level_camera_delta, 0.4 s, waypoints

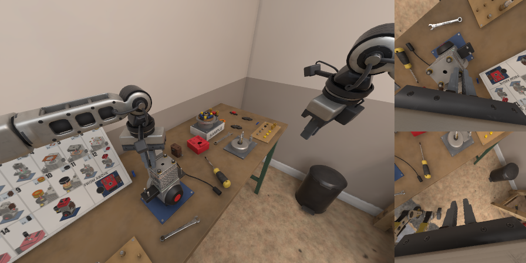R 300 223 332, 6 95 29, 87 -20 46, 15. L -147 343 336, 0 100 -1, -100 0 -5, 9. Base. Camera 540, 0 55 83, 100 0 0

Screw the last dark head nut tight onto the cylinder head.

R500500501499500500500 L499500501500532500491 B500500500
